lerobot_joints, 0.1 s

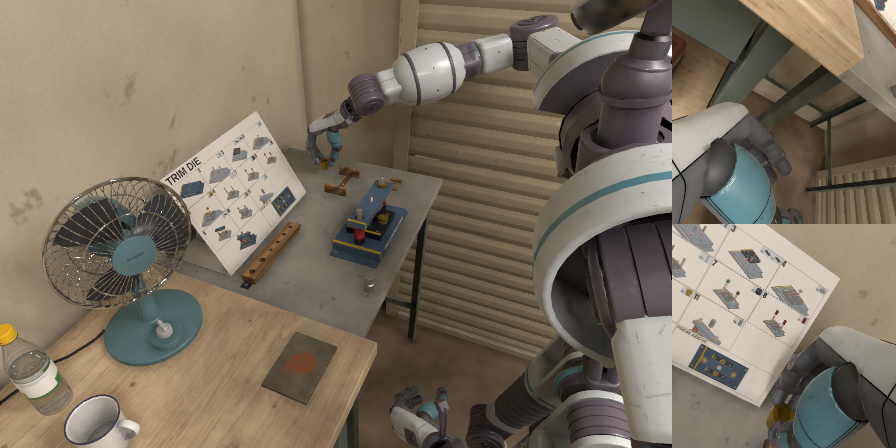R joints 71 82 -76 111 47 -51 57, 630 -507 1014, 5 -2 -100, 98 -21 6, 18, tips 22 39 153, 34 77 155, 9 78 154. L joints -16 49 -39 126 36 -23 77, 221 25 778, -20 -90 -39, -87 -2 49, 40, tips 21 -27 153, 30 -88 155, 6 -88 154. Torso joints 557. Base. Camera 211 596 1695, 26 -74 -62, -95 -31 -4
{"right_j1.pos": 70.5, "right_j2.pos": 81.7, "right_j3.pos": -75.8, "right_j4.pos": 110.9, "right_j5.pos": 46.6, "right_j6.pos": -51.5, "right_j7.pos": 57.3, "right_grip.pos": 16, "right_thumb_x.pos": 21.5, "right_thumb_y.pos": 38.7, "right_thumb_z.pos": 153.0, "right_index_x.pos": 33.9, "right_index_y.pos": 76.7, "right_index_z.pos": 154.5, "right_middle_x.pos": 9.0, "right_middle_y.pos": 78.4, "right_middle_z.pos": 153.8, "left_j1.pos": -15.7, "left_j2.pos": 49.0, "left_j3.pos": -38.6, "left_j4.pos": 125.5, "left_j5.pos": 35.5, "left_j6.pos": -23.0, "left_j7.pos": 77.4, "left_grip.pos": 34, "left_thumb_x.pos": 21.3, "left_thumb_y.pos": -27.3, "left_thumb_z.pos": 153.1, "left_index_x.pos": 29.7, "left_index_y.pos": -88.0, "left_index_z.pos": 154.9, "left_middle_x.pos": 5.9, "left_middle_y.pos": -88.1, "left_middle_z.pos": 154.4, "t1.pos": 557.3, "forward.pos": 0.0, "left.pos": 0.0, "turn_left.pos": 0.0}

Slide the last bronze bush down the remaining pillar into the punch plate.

{"right_j1.pos": 70.1, "right_j2.pos": 84.3, "right_j3.pos": -75.4, "right_j4.pos": 117.1, "right_j5.pos": 50.6, "right_j6.pos": -49.3, "right_j7.pos": 50.8, "right_grip.pos": 3, "right_thumb_x.pos": 23.5, "right_thumb_y.pos": 56.5, "right_thumb_z.pos": 147.8, "right_index_x.pos": 32.2, "right_index_y.pos": 67.6, "right_index_z.pos": 151.9, "right_middle_x.pos": 8.8, "right_middle_y.pos": 71.3, "right_middle_z.pos": 151.3, "left_j1.pos": -15.7, "left_j2.pos": 49.0, "left_j3.pos": -38.5, "left_j4.pos": 125.5, "left_j5.pos": 35.5, "left_j6.pos": -23.1, "left_j7.pos": 77.4, "left_grip.pos": 34, "left_thumb_x.pos": 20.7, "left_thumb_y.pos": -27.1, "left_thumb_z.pos": 153.1, "left_index_x.pos": 29.7, "left_index_y.pos": -88.1, "left_index_z.pos": 154.9, "left_middle_x.pos": 5.9, "left_middle_y.pos": -88.2, "left_middle_z.pos": 154.5, "t1.pos": 557.3, "forward.pos": 0.1, "left.pos": -0.1, "turn_left.pos": 0.0}
